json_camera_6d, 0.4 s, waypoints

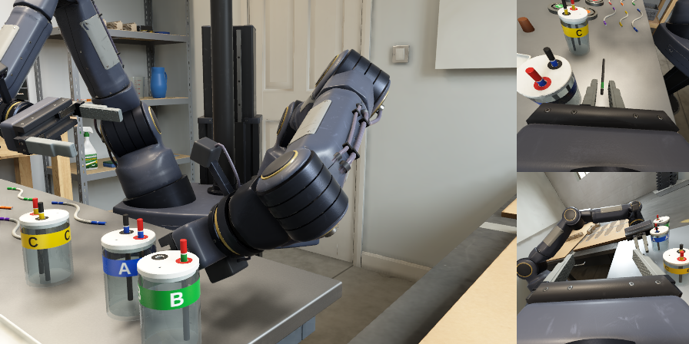R -253 -63 707, 95 14 -28, -31 51 -80, 110. L -118 112 571, -72 40 57, 55 -17 82, 20. Camera 1067, 0 -98 -19
{"right": {"position": [-0.253, -0.063, 0.707], "rotation": [-0.029, -0.851, -0.525, -0.312, 0.506, -0.804], "gripper": 0.110}, "left": {"position": [-0.118, 0.112, 0.571], "rotation": [-0.426, -0.899, 0.101, 0.550, -0.169, 0.818], "gripper": 0.020}}

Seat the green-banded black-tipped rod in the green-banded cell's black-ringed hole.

{"right": {"position": [-0.253, -0.063, 0.707], "rotation": [-0.029, -0.852, -0.523, -0.312, 0.505, -0.805], "gripper": 0.110}, "left": {"position": [-0.119, 0.124, 0.572], "rotation": [-0.427, -0.899, 0.102, 0.549, -0.168, 0.819], "gripper": 0.020}}
